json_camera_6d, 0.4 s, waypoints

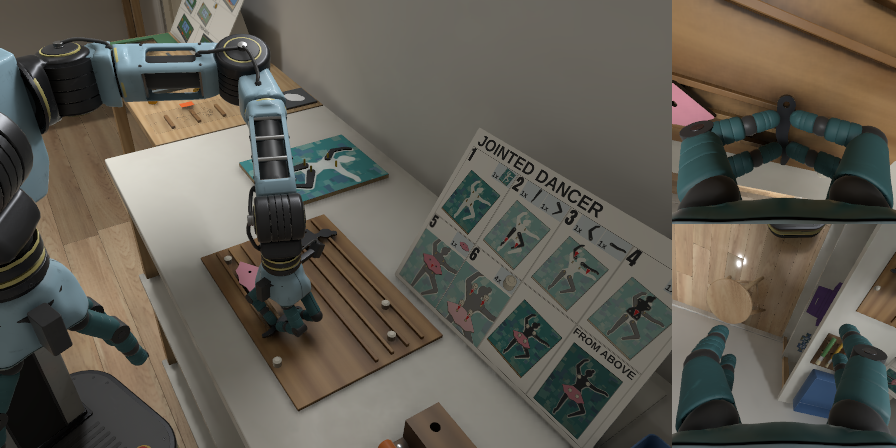R -235 141 478, -2 79 62, 61 -48 63, 112, tips 19 -66 131, 19 66 131, -19 66 131, -19 -66 131. L -85 165 931, -2 79 62, 76 42 -50, 8, tips 19 13 109, 19 -11 108, -19 -9 109, -19 10 109. Base. Camera 711, 2 -79 -62
{"right": {"position": [-0.235, 0.141, 0.478], "rotation": [-0.796, -0.387, 0.466, 0.605, -0.480, 0.635], "gripper": 0.112, "thumb": [0.019, -0.066, 0.131], "index": [0.019, 0.066, 0.131], "middle": [-0.019, 0.066, 0.131], "ring": [-0.019, -0.066, 0.131]}, "left": {"position": [-0.085, 0.165, 0.931], "rotation": [0.651, -0.458, 0.605, 0.759, 0.415, -0.502], "gripper": 0.008, "thumb": [0.019, 0.013, 0.109], "index": [0.019, -0.011, 0.108], "middle": [-0.019, -0.009, 0.109], "ring": [-0.019, 0.010, 0.109]}, "base": [0.000, 0.000, 0.000]}

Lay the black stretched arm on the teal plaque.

{"right": {"position": [-0.235, 0.141, 0.478], "rotation": [-0.796, -0.387, 0.466, 0.605, -0.481, 0.634], "gripper": 0.112, "thumb": [0.019, -0.066, 0.131], "index": [0.019, 0.066, 0.131], "middle": [-0.019, 0.066, 0.131], "ring": [-0.019, -0.066, 0.131]}, "left": {"position": [-0.084, 0.157, 0.926], "rotation": [0.651, -0.458, 0.605, 0.759, 0.416, -0.502], "gripper": 0.002, "thumb": [0.019, 0.010, 0.108], "index": [0.019, -0.008, 0.107], "middle": [-0.019, -0.008, 0.106], "ring": [-0.019, 0.007, 0.107]}, "base": [0.000, 0.000, 0.000]}
